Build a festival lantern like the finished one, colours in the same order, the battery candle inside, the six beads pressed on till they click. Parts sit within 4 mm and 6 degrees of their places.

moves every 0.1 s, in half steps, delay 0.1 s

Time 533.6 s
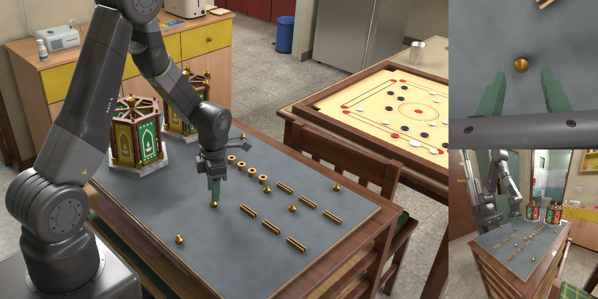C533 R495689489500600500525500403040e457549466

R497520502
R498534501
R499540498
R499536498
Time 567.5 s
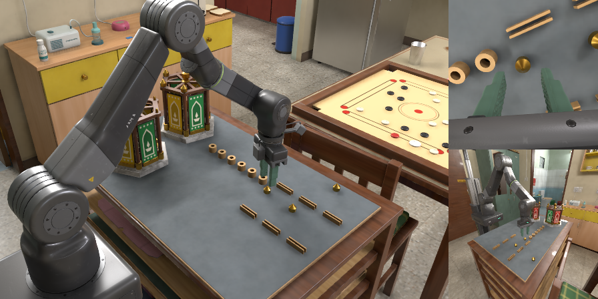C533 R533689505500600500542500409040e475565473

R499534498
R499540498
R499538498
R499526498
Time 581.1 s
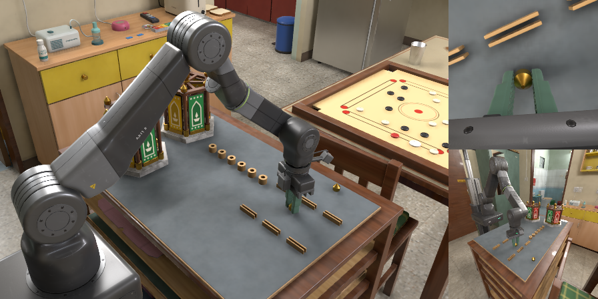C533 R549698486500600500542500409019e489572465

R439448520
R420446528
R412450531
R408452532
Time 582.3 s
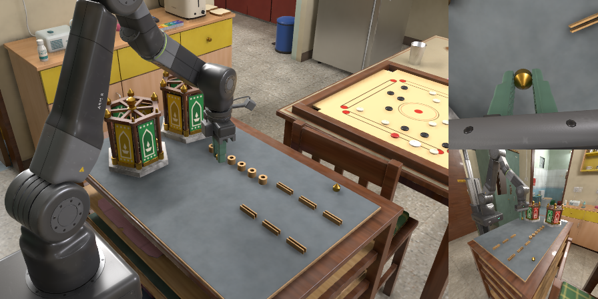C533 R496669505501600500542500409019e449544462

R405458532
R406460533
R407460531500500503500
R407460531
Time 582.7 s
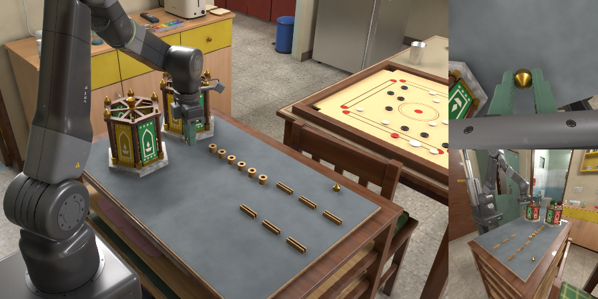C533 R475660513501600500542500409019e436539459

R406462533
R406462533
R406462533
R410466531
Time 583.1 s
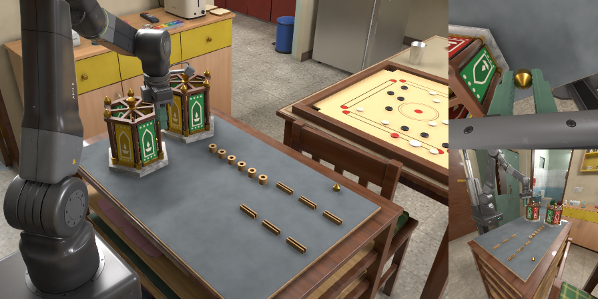C533 R455652520500600500542500409019e426536454

R417472527
R433478522
R451488516
R472504510
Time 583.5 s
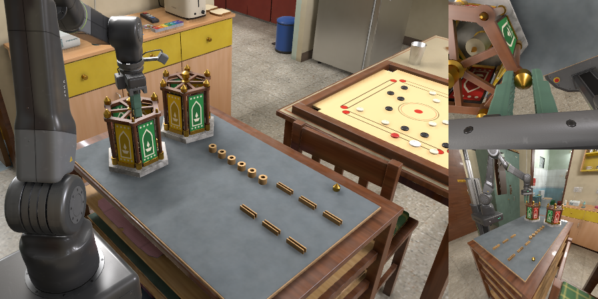C533 R439647526500600500542500409019e419535452

R487516503
R496512501
hold
hold
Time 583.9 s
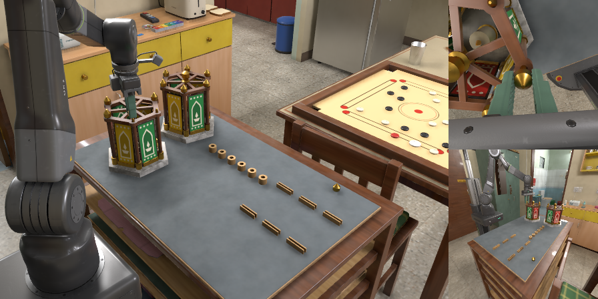C533 R436649527500600500542500409019e418536454

hold
hold
R502500496
R503500495
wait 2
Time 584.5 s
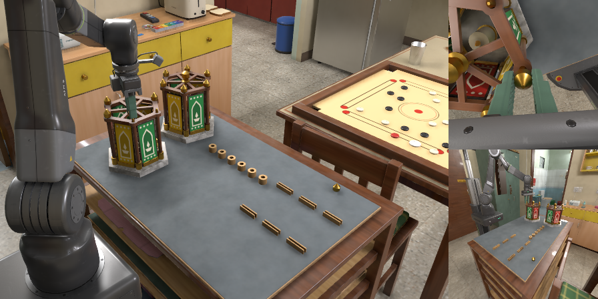C533 R436649527500600500542500409019e418536454

hold
R499510498
R499520498502500499500
R500522500
R502516499500500500510
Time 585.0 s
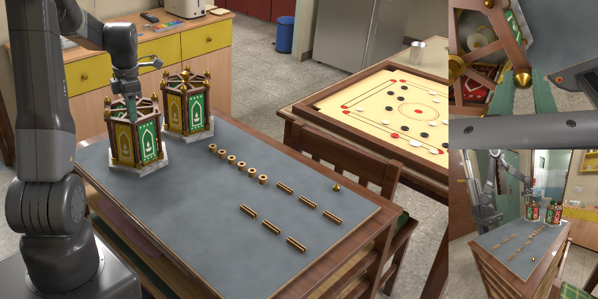C533 R436652527500600500542500409019e418536455

R502510499500500500500
hold
hold
hold
hold
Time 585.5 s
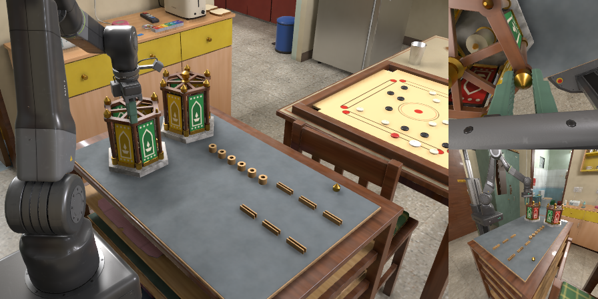C533 R436653527500600500542500409019e418536457

hold
hold
R500494497
R500470497
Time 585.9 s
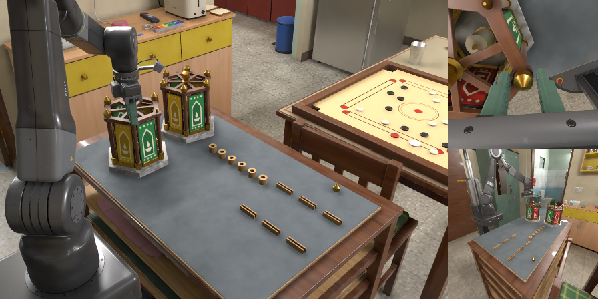C533 R436654527500600500542500409029e418537457

R502450499
R502460499
hold
hold
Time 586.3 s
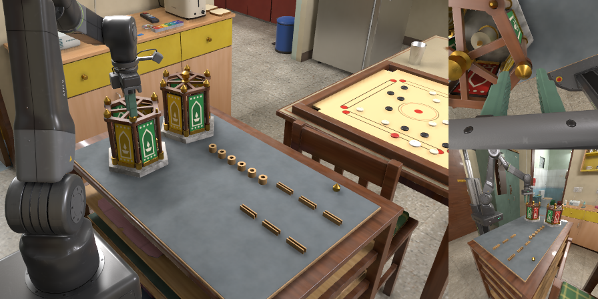C533 R436647527500600500542500409029e418535453

R500500497500500500471
hold
hold
hold
hold
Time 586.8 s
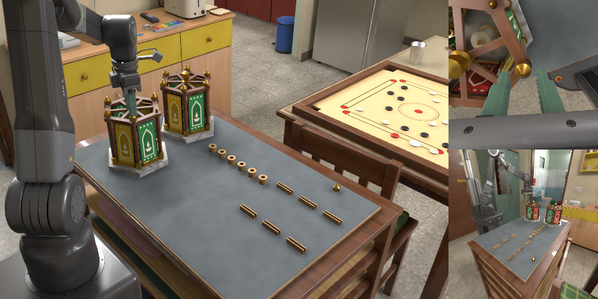C533 R436647527500600500542500409019e418535453

hold
R502500499
R502510499
R500518497
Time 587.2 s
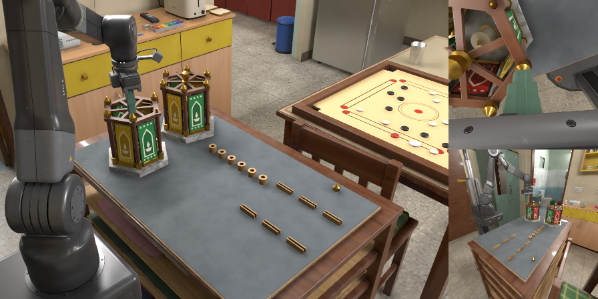C533 R436647527500600500542500409000e418535453

R500522497
R500528497
hold
hold
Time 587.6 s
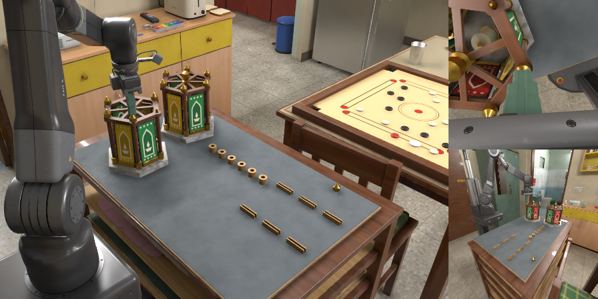C533 R436648527501600501542501409000e418535454

R500512497
R505496496
R529482495
R559474491
R588490486
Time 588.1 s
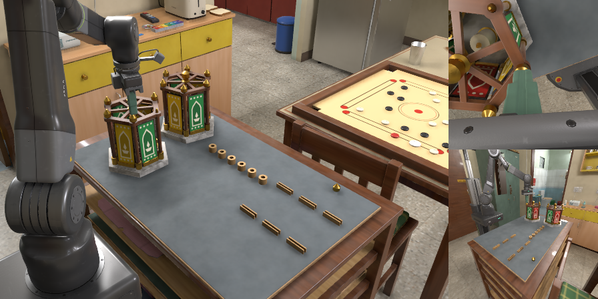C533 R439647527500600500542500409000e419535453

R604512484500500500540
R610524484
R608526485
R608528485
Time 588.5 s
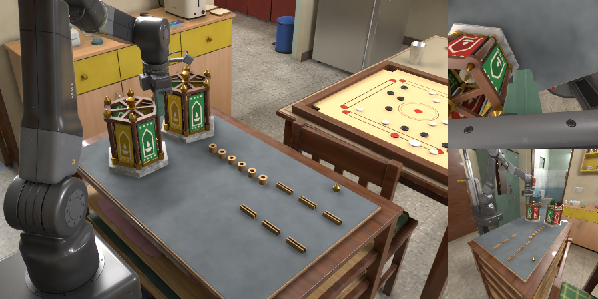C533 R460648524500600500542500409000e426536455

R608528485
R608530485
R608530485
R608530485
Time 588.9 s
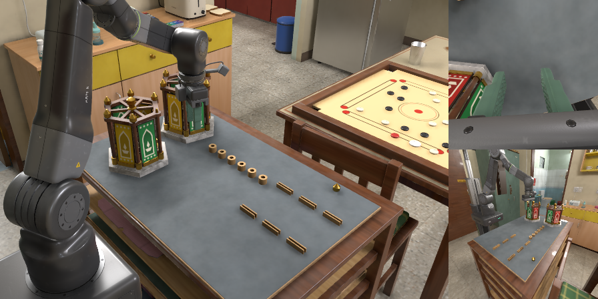C533 R480653522500600500542500409040e438541461

R607532484
R607532484
R606532485
R606532485
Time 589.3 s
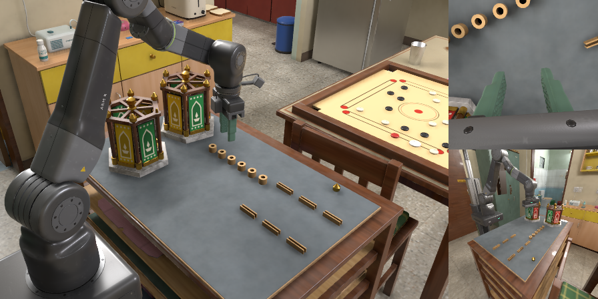C533 R507661519500600500542500409040e452548467

R606532485
R606532485
R606532485
R606532485
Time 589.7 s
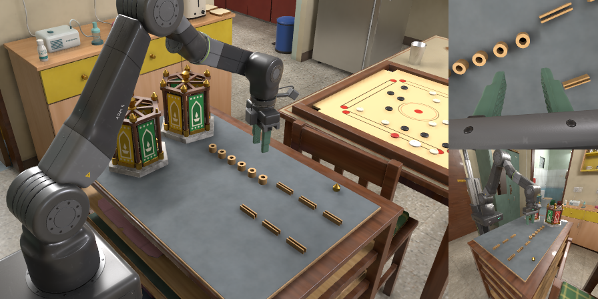C533 R530669516500600500542500409040e467558471

R606534485
R606534485
R604534486
R604536486
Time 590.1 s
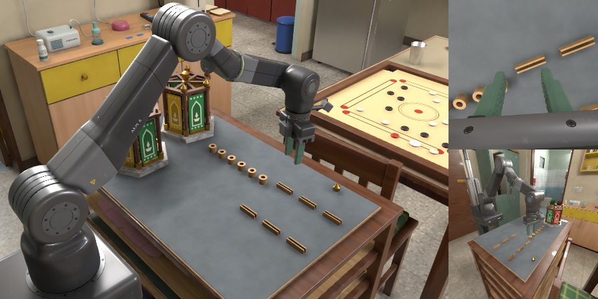C533 R554676513500600500542500409040e483572473

R602536488
R593536488
R581532489
R558526492
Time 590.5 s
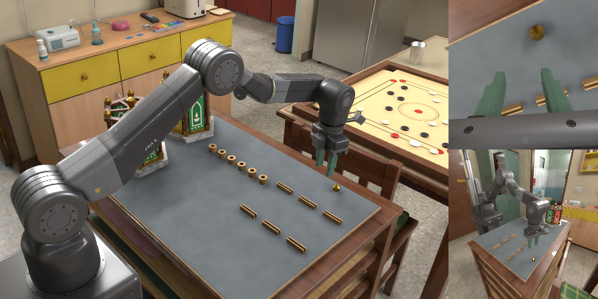C533 R576684510500600500542500409040e497592474

R533520494
R512510498
R503502500
hold
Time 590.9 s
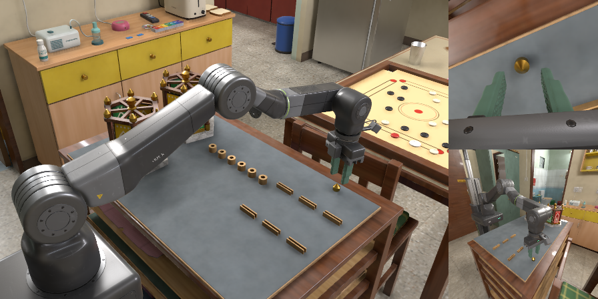C533 R585689509500600500542500409040e503603473

hold
hold
hold
R496498501
R494498502
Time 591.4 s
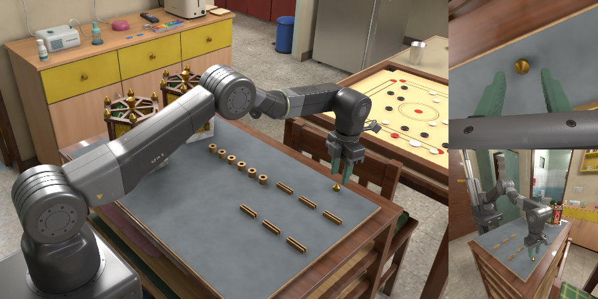C533 R585689509500600500542500409040e503604474

hold
hold
hold
R496508498
R496520498
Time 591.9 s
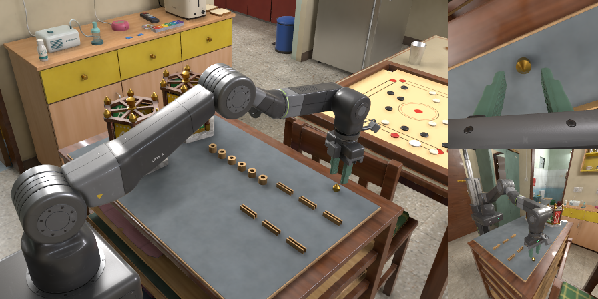C533 R584689509500600501542500409040e503603474

R496534498
R497540500
R497536500
R497526500
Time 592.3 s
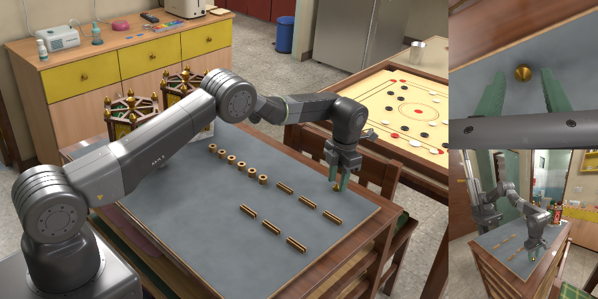C533 R584697509500600500542500409040e503606474

R497512500
hold
hold
R499498498500500500460
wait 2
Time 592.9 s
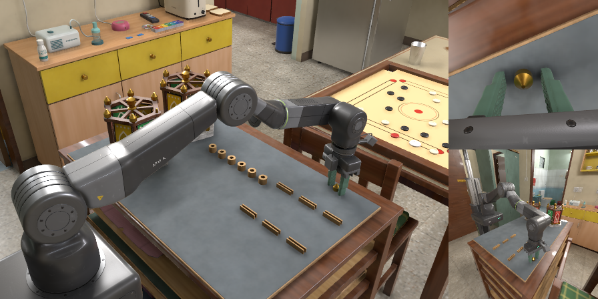C533 R584700509500600500542500409040e504608475

hold
hold
hold
R497490500
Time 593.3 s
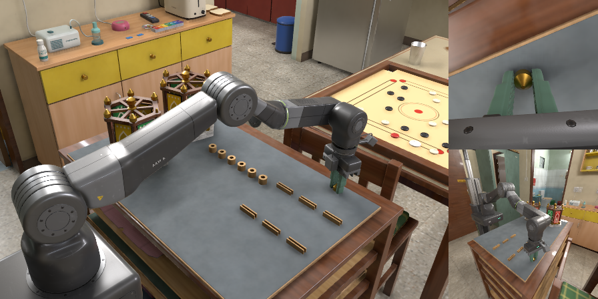C533 R584700509500600500542500409019e504609475

R496476501
R478462505
R447452511
R420448518
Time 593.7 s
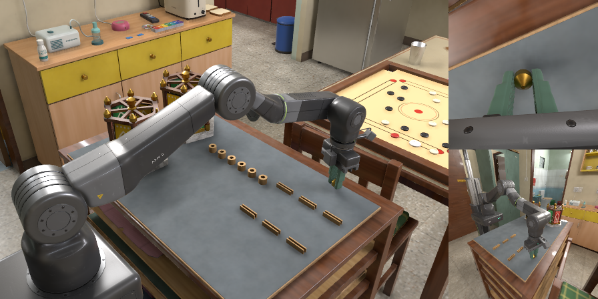C533 R583696510500600501542500409019e502604474

R407450521
R401454523
R401456523
R399458524
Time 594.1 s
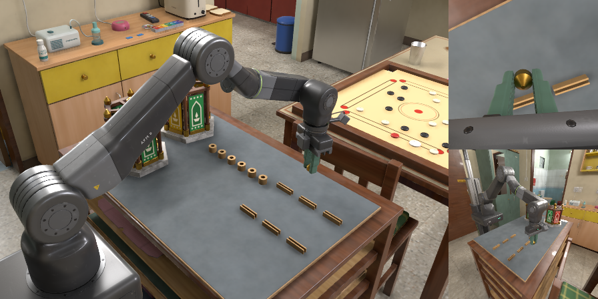C533 R561684515501600501542500409019e490584475

R398458522
R398458522
R401460523
R401462523
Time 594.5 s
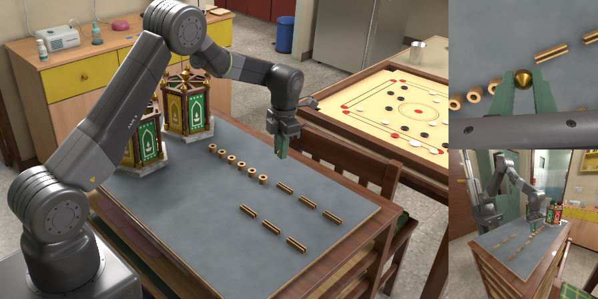C533 R540676520501600500542500409019e476568476

R398462522
R398460522
R398460522
R401462523
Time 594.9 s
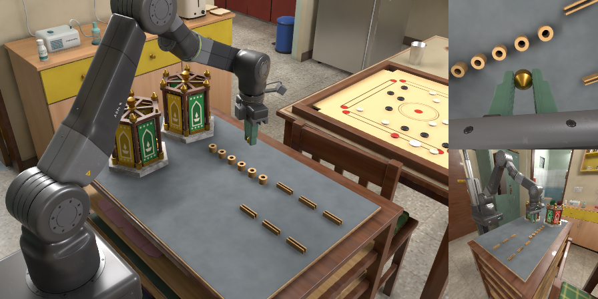C533 R518667525501600500542500409019e462557474

R401462523
R399462524
R398464522
R399464521
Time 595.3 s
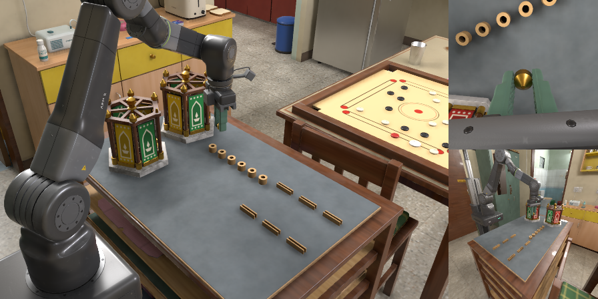C533 R496660530501600500542500409019e448549472

R399464521
R398464522
R398466522
R402468522
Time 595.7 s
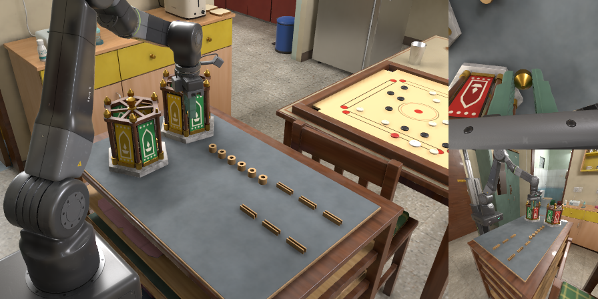C533 R474652536501600500542500409019e436544468

R408472519
R421476517
R439484513
R459496507
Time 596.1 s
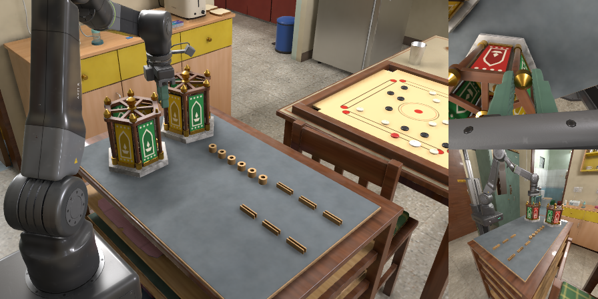C533 R455647540501600500542500409019e426541466

R477510503
R490514500
R499508498
hold
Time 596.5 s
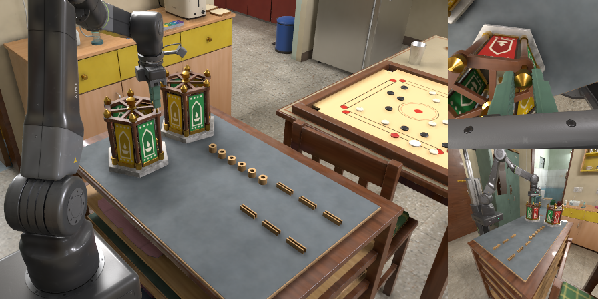C533 R451649541500600500542500409019e424541467

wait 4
R502500496
hold
R502498496
hold
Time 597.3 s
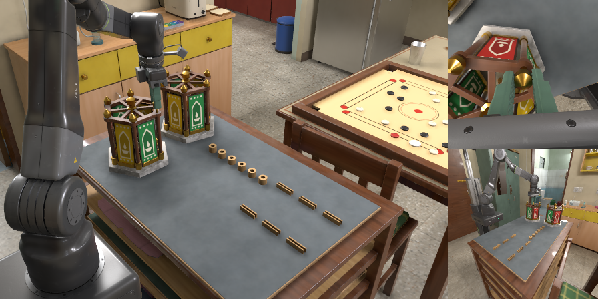C533 R451649541500600500542500409019e424541467

hold
R499510496
R499520496
R500522497
R500516497500500500510
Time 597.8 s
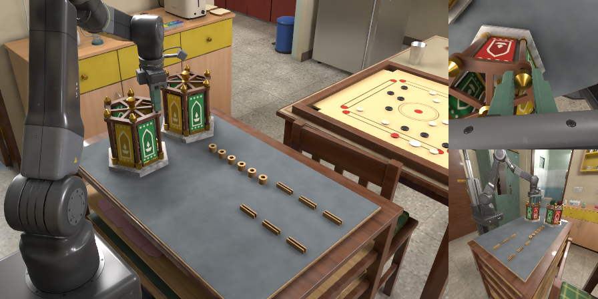C533 R451651541500600500542500409019e424542468

R500508497
hold
hold
R500494497
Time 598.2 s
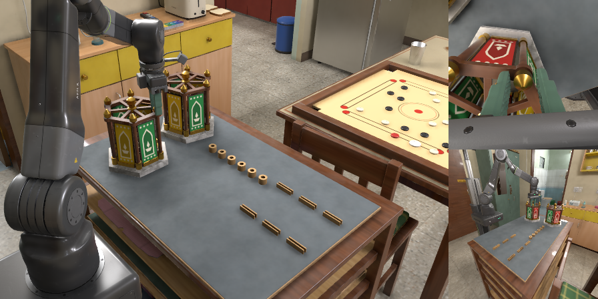C533 R451654541500600500542500409029e425543469

R500470497
R500450497
R500460497
hold
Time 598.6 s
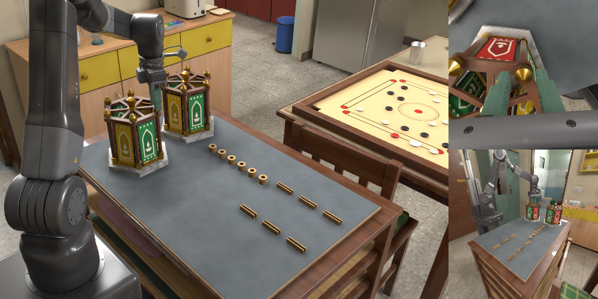C533 R451648541500600500542500409029e424541466

hold
R500500497500500500471
hold
hold
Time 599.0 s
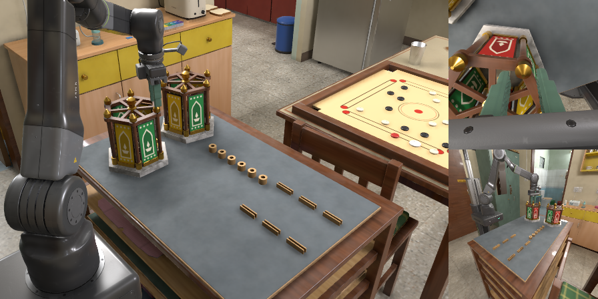C533 R451647541500600500542500409029e424541466

hold
hold
hold
hold
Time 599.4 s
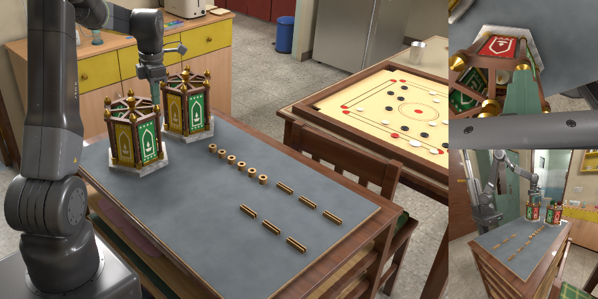C533 R451647541500600500542500409000e424541466

R500508497
R500518497
R500522497
R499526496
R500526497
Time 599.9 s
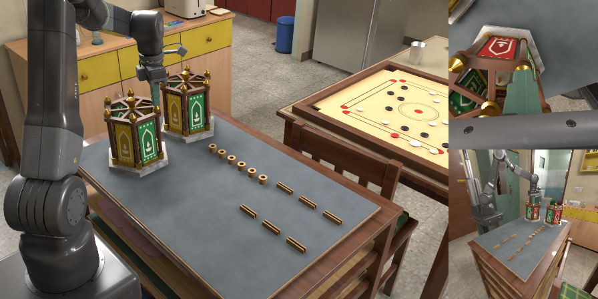C533 R451648541501600501542500409000e424541466

hold
hold
hold
R498512497
R496494498
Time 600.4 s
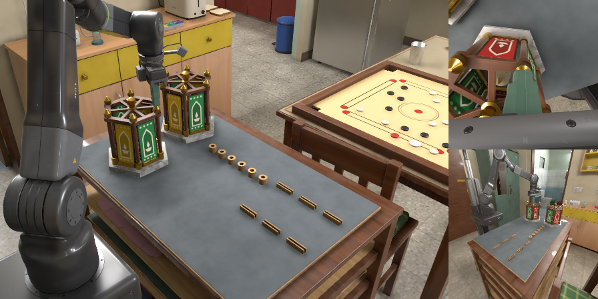C533 R451648541501600501542501409000e424541466

R489464499
R475430497500500500540
R448418495500500500540
R426424497500500500540
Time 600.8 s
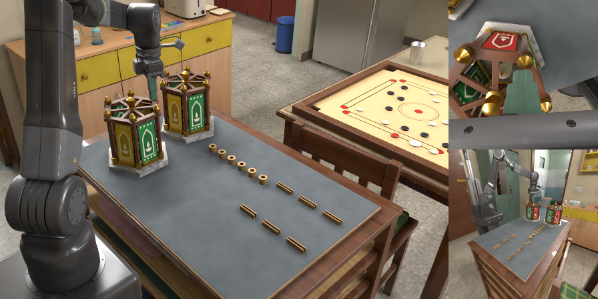C533 R449641541500600500542500409000e423539462

R415434496500500500540
R413438497500500500540
R415444496501500502540
R422454495500500503540
